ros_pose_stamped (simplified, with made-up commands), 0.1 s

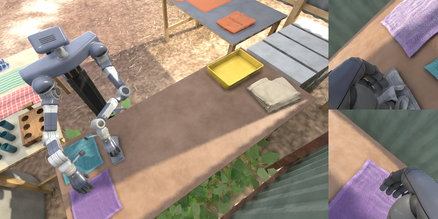R 667 -366 942, 0 5 -100, 99 -16 0, 54, tips 15 12 125, 21 82 126, 4 82 126, -13 82 122, -27 84 109. L 572 -171 843, 7 -2 -100, -95 30 -7, 27, tips 15 -25 125, 21 -67 125, 4 -67 125, -13 -67 121, -27 -69 110. Base. Camera 1164 -117 1959, -43 32 -84, 70 70 -9
right_pose: {position: {x: 0.6667, y: -0.3660, z: 0.9421}, orientation: {x: -0.761, y: -0.648, z: -0.017, w: 0.017}}
right_gripper: {position: 0.0544}
right_thumb: {thumb_x: 0.0147, thumb_y: 0.0121, thumb_z: 0.1246}
right_index: {index_x: 0.0213, index_y: 0.0815, index_z: 0.1256}
right_middle: {middle_x: 0.0037, middle_y: 0.0816, middle_z: 0.1257}
right_ring: {ring_x: -0.0126, ring_y: 0.0821, ring_z: 0.1219}
right_little: {little_x: -0.0272, little_y: 0.0839, little_z: 0.1093}
left_pose: {position: {x: 0.5719, y: -0.1713, z: 0.8428}, orientation: {x: -0.592, y: 0.805, z: -0.029, w: 0.024}}
left_gripper: {position: 0.0270}
left_thumb: {thumb_x: 0.0154, thumb_y: -0.0250, thumb_z: 0.1245}
left_index: {index_x: 0.0209, index_y: -0.0671, index_z: 0.1254}
left_middle: {middle_x: 0.0040, middle_y: -0.0669, middle_z: 0.1250}
left_ring: {ring_x: -0.0125, ring_y: -0.0671, ring_z: 0.1215}
left_little: {little_x: -0.0275, little_y: -0.0686, little_z: 0.1096}
base: {forward: 0.0000, left: 0.0000, turn_left: 0.000}

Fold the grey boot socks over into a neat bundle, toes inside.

right_pose: {position: {x: 0.6668, y: -0.3658, z: 0.9422}, orientation: {x: -0.761, y: -0.648, z: -0.017, w: 0.017}}
right_gripper: {position: 0.0548}
right_thumb: {thumb_x: 0.0148, thumb_y: 0.0119, thumb_z: 0.1245}
right_index: {index_x: 0.0213, index_y: 0.0813, index_z: 0.1256}
right_middle: {middle_x: 0.0038, middle_y: 0.0817, middle_z: 0.1257}
right_ring: {ring_x: -0.0125, ring_y: 0.0820, ring_z: 0.1219}
right_little: {little_x: -0.0275, little_y: 0.0835, little_z: 0.1093}
left_pose: {position: {x: 0.5685, y: -0.1698, z: 0.8430}, orientation: {x: -0.592, y: 0.805, z: -0.028, w: 0.024}}
left_gripper: {position: 0.0328}
left_thumb: {thumb_x: 0.0154, thumb_y: -0.0230, thumb_z: 0.1245}
left_index: {index_x: 0.0209, index_y: -0.0701, index_z: 0.1254}
left_middle: {middle_x: 0.0040, middle_y: -0.0699, middle_z: 0.1250}
left_ring: {ring_x: -0.0125, ring_y: -0.0711, ring_z: 0.1215}
left_little: {little_x: -0.0275, little_y: -0.0726, little_z: 0.1096}
